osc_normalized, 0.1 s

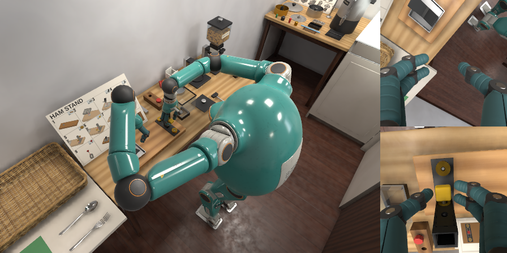R 374 109 115, -1 1 -100, 1 100 1, 31, tips 0 -25 145, 12 24 147, -12 23 147. L 295 383 303, 1 0 -100, -79 -61 0, 44, tips 0 31 146, 12 -30 147, -12 -30 147. Base. Camera -200 645 1059, 39 -48 -79, -74 -67 4

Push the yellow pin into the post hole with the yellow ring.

[-0.056, 0.022, -0.003, 0.000, 0.000, 0.000, 0.48, 0.000, 0.000, 0.000, 0.000, 0.000, 0.000, 0.000, 0.000, 0.000, 0.000, 0.000, 0.000, 0.000, 0.000, 0.000, 0.30, 0.000, 0.000, 0.000, 0.000, 0.000, 0.000, 0.000, 0.000, 0.000, 0.000, 0.000, 0.000]
